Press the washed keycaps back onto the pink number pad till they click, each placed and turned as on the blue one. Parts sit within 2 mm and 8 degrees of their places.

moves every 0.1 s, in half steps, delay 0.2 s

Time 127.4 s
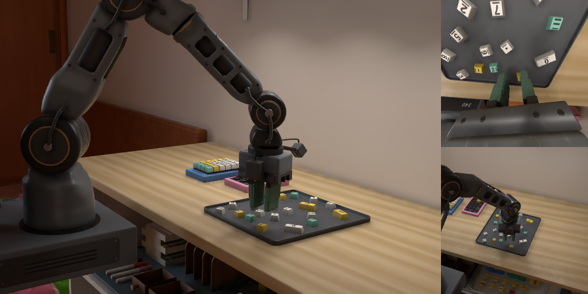C512 R522594533499600501580501440024e457489531

R501502497
R500500500
hold
R500506500
R502518499500502500500
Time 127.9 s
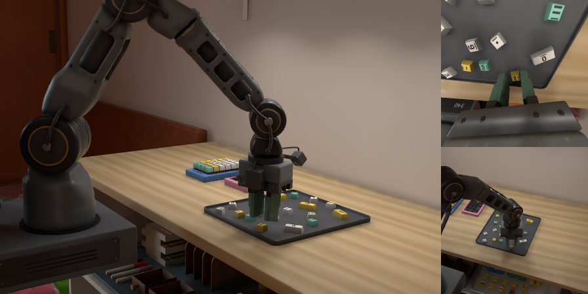C512 R522596530499600500581501441024e459490530

R502526499
R500524500
R498516501
hold
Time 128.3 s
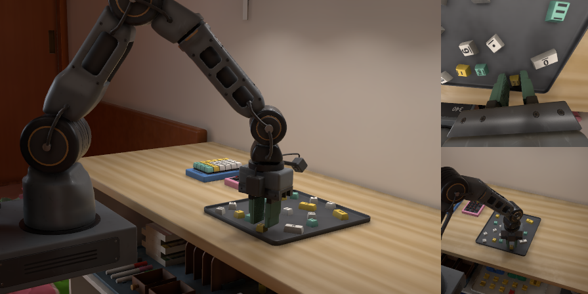C512 R522600530499600500580501440024e461491530

hold
R500500500
hold
R500500500500500500497
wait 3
R500500500500500500497
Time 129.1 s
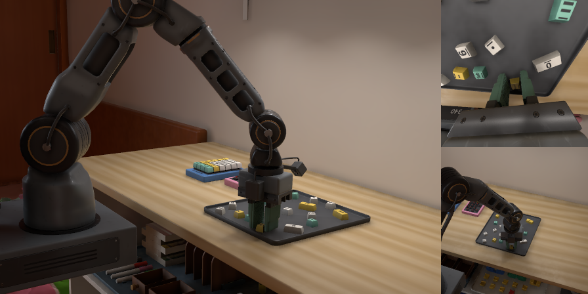C512 R522602530499600500580501440024e462492530

hold
R500500500500500500497
hold
R500500500500500500497
hold
R500488500
R500466500
